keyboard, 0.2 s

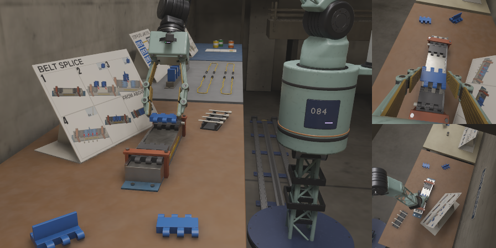R -65 309 1035, -7 84 -54, -99 0 12, 81. Base. Camera 433, 0 32 95, 100 0 0

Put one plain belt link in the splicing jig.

> a1 f15 w6 e1 x9
